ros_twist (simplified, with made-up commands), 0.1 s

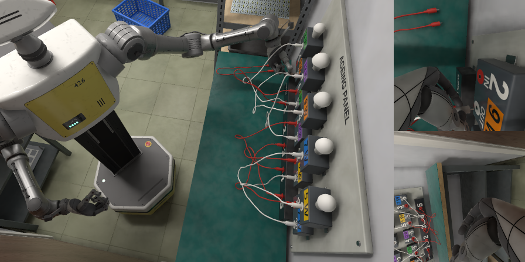R 265 -158 868, 14 94 31, 70 13 -70, 10, tips 17 32 122, 18 70 123, 7 47 80, -11 43 71. L 451 771 1001, 94 -23 -24, 21 -17 96, 1, tips 18 -37 122, 19 -60 124, 7 -49 68, -11 -46 60. Base. Camera 693 -6 1868, -34 29 -90, 69 72 -2

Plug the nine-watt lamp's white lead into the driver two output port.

right_twist: {linear: {x: 0.000, y: 0.000, z: 0.000}, angular: {x: 0.00, y: 0.00, z: 0.00}}
right_gripper: {position: 0.010}
right_thumb: {thumb_x: 0.000, thumb_y: 0.000, thumb_z: 0.000}
right_index: {index_x: 0.000, index_y: 0.000, index_z: 0.000}
right_middle: {middle_x: 0.000, middle_y: 0.000, middle_z: 0.000}
right_ring: {ring_x: 0.000, ring_y: 0.000, ring_z: 0.000}
left_twist: {linear: {x: 0.012, y: 0.016, z: -0.003}, angular: {x: -0.05, y: 0.06, z: 0.03}}
left_gripper: {position: 0.001}
left_thumb: {thumb_x: 0.000, thumb_y: 0.000, thumb_z: 0.000}
left_index: {index_x: 0.000, index_y: 0.000, index_z: 0.000}
left_middle: {middle_x: 0.000, middle_y: 0.000, middle_z: 0.000}
left_ring: {ring_x: 0.000, ring_y: 0.000, ring_z: 0.000}
cmd_vel: {linear: {x: 0.000, y: 0.000}, angular: {z: 0.00}}
